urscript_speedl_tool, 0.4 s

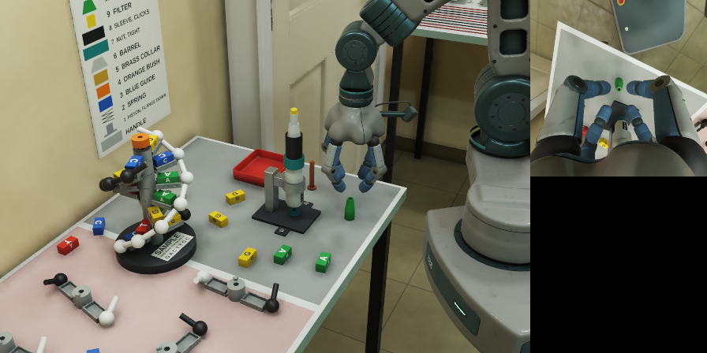R 147 634 1034, 0 100 0, -76 0 -65, 42, tips 0 -30 157, 31 0 157, 0 30 157, -31 0 157. Base. Camera 727, -2 52 86, 100 3 0

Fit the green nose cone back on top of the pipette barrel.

speedl(in_tool([0.001, 0.000, 0.006, 0.00, 0.00, -0.04]), a=5)
rq_move(189)
set_thumb([0.000, 0.000, 0.000])
set_index([0.000, 0.000, 0.000])
set_middle([0.000, 0.000, 0.000])
set_ring([0.000, 0.000, 0.000])
set_base([0.000, 0.000, 0.000])
